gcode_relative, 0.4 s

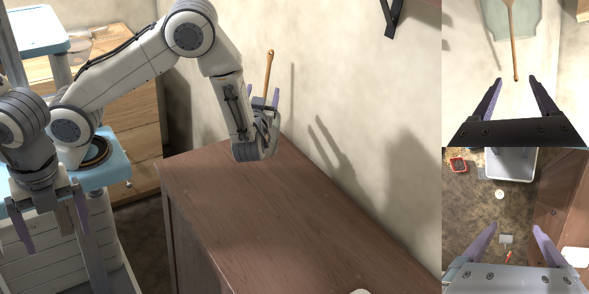R 550 86 249, 0 0 -100, 0 100 0, 80. L 285 658 237, -77 63 -1, -63 -77 4, 60. Camera 1107 104 825, -70 36 -62, 46 89 0

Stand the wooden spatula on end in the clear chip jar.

T1 G91 G1 X0.1 Y-0.1 Z0.0
T2 G91 G1 X1.5 Y-1.1 Z3.5
